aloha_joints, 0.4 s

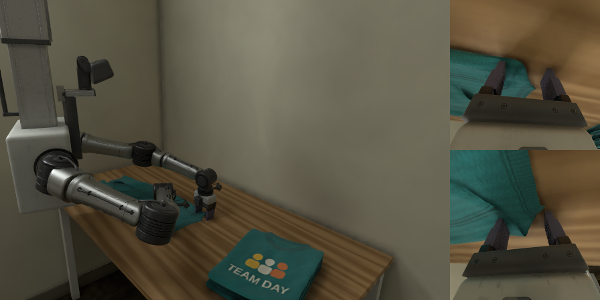R joints 74 53 -96 127 73 -78 59, 380 -196 15, -2 7 -100, 30 -95 -7, 66. L joints 79 -16 -97 39 86 -83 -107, 587 -134 15, -2 7 -100, 30 -95 -7, 66. Torso joints 211. Base. Camera 99 -1260 690, 44 85 -29, 89 -45 3
[1.384, -0.279, -1.700, 0.676, 1.499, -1.449, -1.864, 0.70, 1.288, 0.917, -1.670, 2.223, 1.273, -1.359, 1.025, 0.70, 0.211, 0.000, 0.000, 0.000]

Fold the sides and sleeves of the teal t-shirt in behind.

[1.383, -0.259, -1.704, 0.713, 1.495, -1.456, -1.846, 0.64, 1.280, 0.907, -1.670, 2.229, 1.262, -1.355, 1.044, 0.64, 0.211, 0.000, 0.000, 0.000]
